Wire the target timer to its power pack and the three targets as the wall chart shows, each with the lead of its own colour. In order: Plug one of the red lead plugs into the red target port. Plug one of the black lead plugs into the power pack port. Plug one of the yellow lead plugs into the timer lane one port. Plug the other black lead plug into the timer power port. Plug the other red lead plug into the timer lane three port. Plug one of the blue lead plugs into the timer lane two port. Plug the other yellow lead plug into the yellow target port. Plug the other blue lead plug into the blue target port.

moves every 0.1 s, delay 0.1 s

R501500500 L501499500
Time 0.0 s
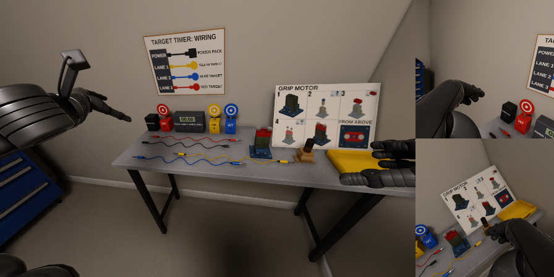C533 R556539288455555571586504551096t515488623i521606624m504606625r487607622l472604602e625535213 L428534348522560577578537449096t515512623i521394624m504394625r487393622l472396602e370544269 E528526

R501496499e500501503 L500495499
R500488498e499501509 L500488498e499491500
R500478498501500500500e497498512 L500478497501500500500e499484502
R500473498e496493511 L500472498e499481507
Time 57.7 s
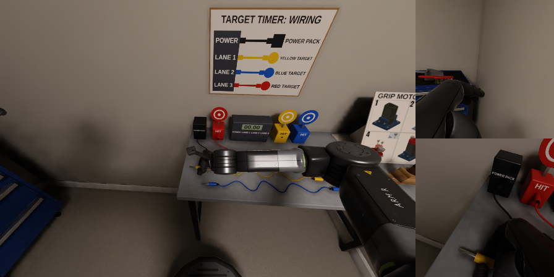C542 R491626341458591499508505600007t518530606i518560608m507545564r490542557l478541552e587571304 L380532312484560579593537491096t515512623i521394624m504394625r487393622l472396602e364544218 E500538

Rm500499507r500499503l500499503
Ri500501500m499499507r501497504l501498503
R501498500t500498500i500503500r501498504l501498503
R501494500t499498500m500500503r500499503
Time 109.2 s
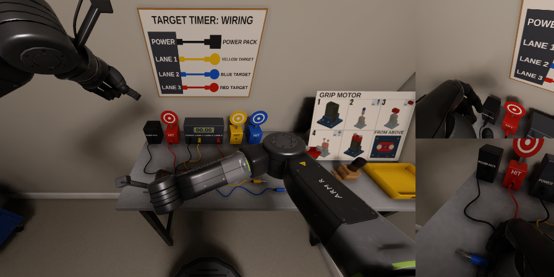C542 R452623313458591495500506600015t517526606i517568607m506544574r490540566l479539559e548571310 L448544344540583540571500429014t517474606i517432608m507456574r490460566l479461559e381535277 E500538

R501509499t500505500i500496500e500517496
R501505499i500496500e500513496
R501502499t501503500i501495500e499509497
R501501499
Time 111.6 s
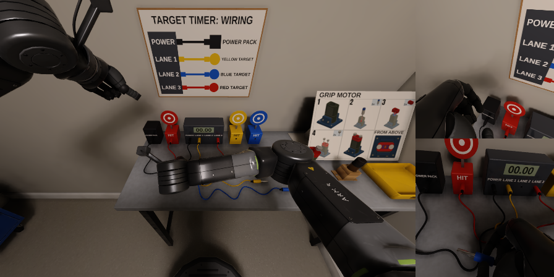C542 R468615327455589511546512588002t518534606i519558608m506545564r490542557l478541552e556572310 L449544344540583540571500429014t517474606i517432608m507456574r490460566l479461559e381535277 E500538

R527495521497521502500e509485502
R527497521497521502500e508487502
R528499521497521501500e508487502
R527501520498520501500e507492501
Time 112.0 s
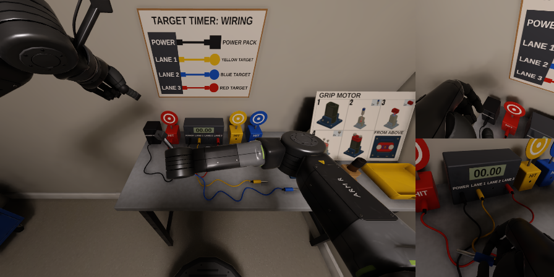C542 R478614335457588520567516573002t518534606i519558608m506545564r490543556l478541552e559568311 L448544344540582540571500429014t517474606i517432608m507456574r490460566l479461559e381535277 E500538

R527500521498520501500
R527502520497520502500e507499499
R527503520497521502500e507493500
R526503520498521502500e504491501
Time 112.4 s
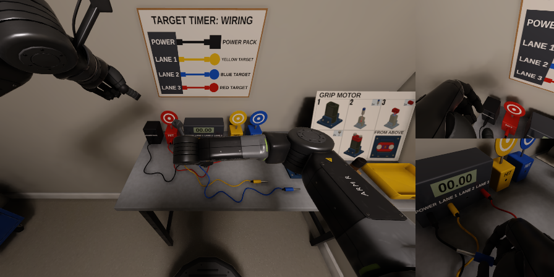C542 R490615345463588529586521547002t518534606i519558608m506545564r490543556l478541552e563565311 L448544344540583540571500429014t517474606i517432608m507456574r490460566l479461559e381535277 E500538

R525502519498519501500e504498500
R522501516498516501500e502502500 L501499499
R516500511498512501500
R510501506499507500500
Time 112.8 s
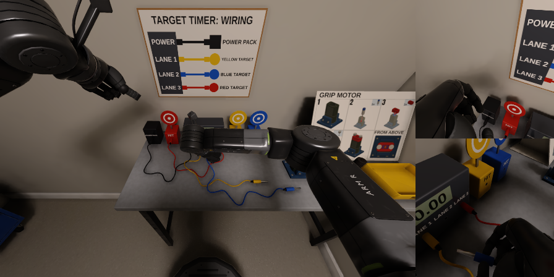C542 R499616353469588535594524524002t518534606i519558608m506545564r490543556l478541552e565564311 L448544344540583540571500429014t517474606i517432608m507456574r490460566l479461559e381535277 E500538

R504499502500503500500
hold
hold
R501499499
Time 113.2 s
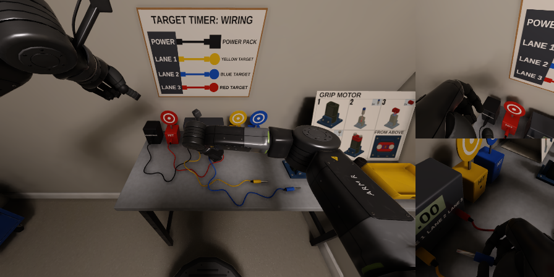C542 R501616354470589535595524520002t518534606i519558608m506545564r490543556l478541552e564564311 L448544344540583540571500429014t517474606i517432608m507456574r490460566l479461559e381535277 E500538

hold
R501500501500502499500
R501500503500505497500t501503499e489496501
R500501507500509494500
R500502510501512492500
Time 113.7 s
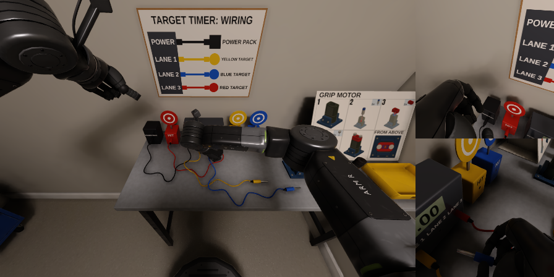C542 R501617355474589537596521516002t518534606i519558608m506545564r490543556l478541552e563564311 L448544344540583540571500429014t517474606i517432608m507456574r490460566l479461559e381535277 E500538

R500503511501514491500
R500503511501515491500
R500502512500512492500
R501501512500509494500
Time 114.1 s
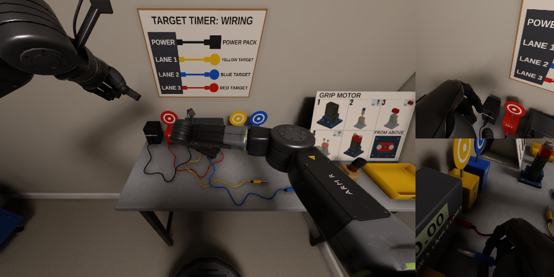C542 R501619360493591540600509497003t518534606i519558608m506545564r490543556l478541552e551564311 L448544344540583540571500429014t517474606i517432608m507456574r490460566l479461559e381535277 E500538

R502500510
R501499507
R501499503501500500500
hold
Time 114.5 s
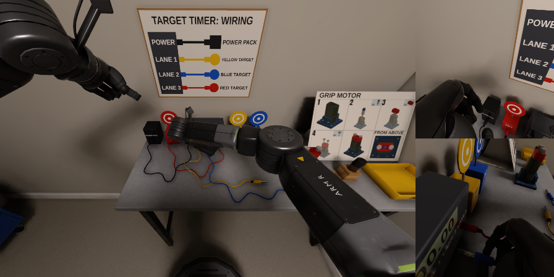C542 R502619364499591540599505491003t518534606i519558608m506545564r490543556l478541552e544564310 L449544344540583540571500429014t517474606i517432608m507456574r490460566l479461559e381535277 E500538

hold
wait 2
R501498500
R501498502
R500498504
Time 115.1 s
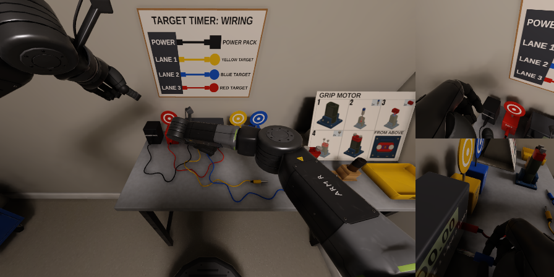C542 R502619365499591541599505491003t518534606i519558608m506545564r490543556l478541552e543564310 L449544344540583540571500429014t517474606i517432608m507456574r490460566l479461559e381535277 E500538

R500499504
R501499504
R501499504
R501499504
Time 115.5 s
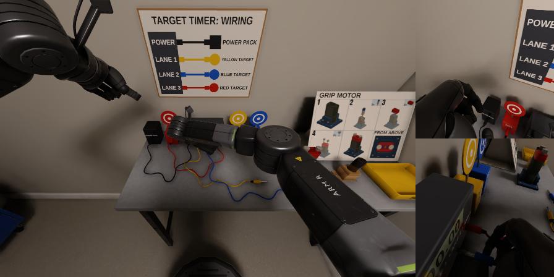C542 R501619366499591541599505491003t518534606i519558608m506545564r490543556l478541552e542564310 L449544344540583540571500429014t517474606i517432608m507456574r490460566l479461559e381535277 E500538

R501499504
R501498504
R501498504
R501498503
